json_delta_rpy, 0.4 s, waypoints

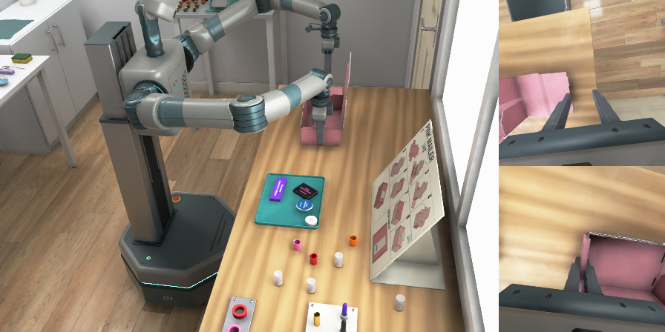R 664 -57 30, 1 10 -99, -1 99 10, 9. L 659 363 80, 0 -8 -100, -1 100 -8, 54. Base. Camera 787 -1622 1104, -20 77 -60, 98 19 -8

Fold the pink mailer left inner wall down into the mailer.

{"right": {"position": {"x": 0.0, "y": -0.6, "z": -1.8}, "rotation": {"roll": 0.1, "pitch": 0.6, "yaw": 0.1}, "grip": 0.00}, "left": {"position": {"x": 1.1, "y": -19.4, "z": -36.6}, "rotation": {"roll": -9.7, "pitch": -0.3, "yaw": -0.1}}, "base": {"forward": -0.1, "left": -0.1, "turn_left": 0.0}}
